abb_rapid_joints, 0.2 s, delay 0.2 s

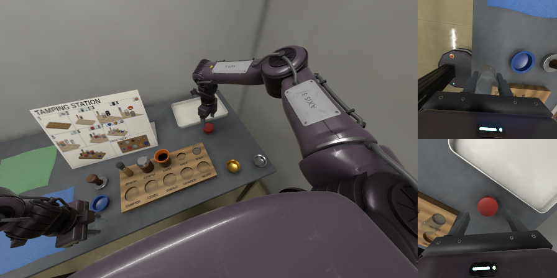R joints 96 20 -123 57 -66 21 92, 618 -208 98, 0 0 -100, 61 -79 0, 82. L joints 97 88 -118 131 -73 -14 -136, 300 330 85, 0 -1 -100, 100 5 0, 41. Torso joints 776. Base. Camera 123 -24 657, 54 -21 -81, -36 -93 0
T_ROB_R: MoveAbsJ [96.4,19.9,-123.2,57.2,-66.1,21.5,92.2], vmax, fine, tool0;
T_ROB_R: g_MoveTo 82.3;
T_ROB_L: MoveAbsJ [97.0,87.6,-118.1,131.1,-73.1,-13.6,-136.0], vmax, fine, tool0;
T_ROB_L: g_MoveTo 40.9;
Set_torso [775.9];
Set_base [0.0,0.0,0.0];

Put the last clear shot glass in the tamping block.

T_ROB_L: MoveAbsJ [97.3,70.0,-112.8,132.8,-76.3,-9.2,-121.7], vmax, fine, tool0;
T_ROB_L: g_MoveTo 38.0;
